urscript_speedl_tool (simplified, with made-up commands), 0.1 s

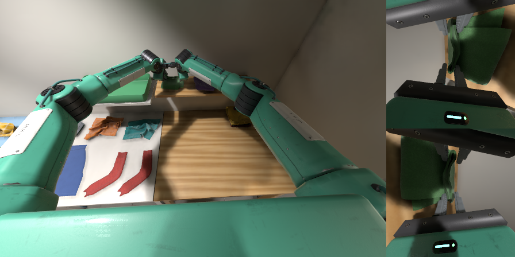R -82 434 762, -20 74 64, -22 -67 71, 19. L -173 432 760, 13 74 66, -14 67 -73, 20. Base. Head -3 52. Camera 797, 0 79 62, 100 0 0

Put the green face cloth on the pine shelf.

right: speedl(in_tool([-0.004, 0.006, -0.001, 0.00, 0.00, 0.00]), a=5)
right: rq_move(204)
left: speedl(in_tool([-0.002, -0.003, 0.002, 0.00, 0.00, 0.00]), a=5)
left: rq_move(210)
set_base([0.000, 0.000, 0.00])
set_head([0.00, 0.00])
